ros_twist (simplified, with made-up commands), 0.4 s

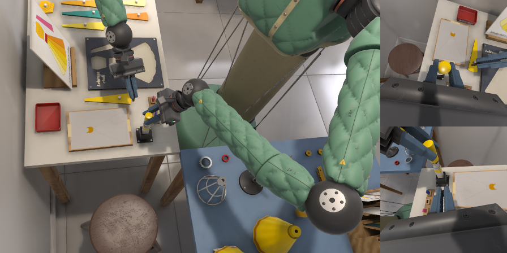R 601 -110 139, 20 74 -64, 97 -26 -1, 5. L 621 -2 161, 56 -31 -77, -48 -88 0, 24. Camera 986 332 1171, -41 -20 -89, -76 61 22

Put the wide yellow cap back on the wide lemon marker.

right_twist: {linear: {x: 0.000, y: -0.001, z: 0.000}, angular: {x: 0.00, y: 0.00, z: 0.00}}
right_gripper: {position: 0.000}
left_twist: {linear: {x: -0.001, y: -0.001, z: -0.009}, angular: {x: 0.00, y: 0.00, z: 0.00}}
left_gripper: {position: 0.000}
